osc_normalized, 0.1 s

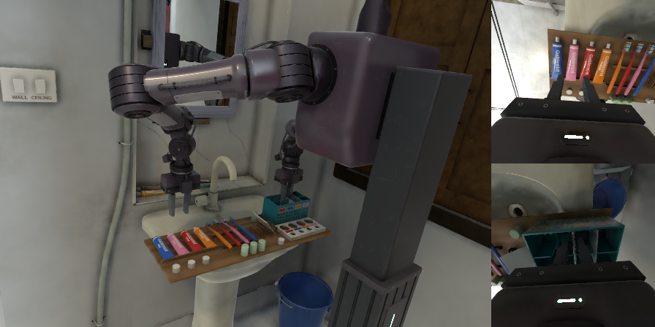R 431 -202 93, -2 0 -100, -3 -100 0, 19. L 407 278 142, 0 0 -100, 0 -100 0, 36. Base. Camera -432 693 623, 75 -58 -31, -58 -81 11

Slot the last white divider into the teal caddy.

[0.001, 0.003, 0.016, 0.000, 0.000, 0.000, 0.66, 0.000, 0.000, 0.000, 0.000, 0.000, 0.000, 0.35, 0.000, 0.000, 0.000]
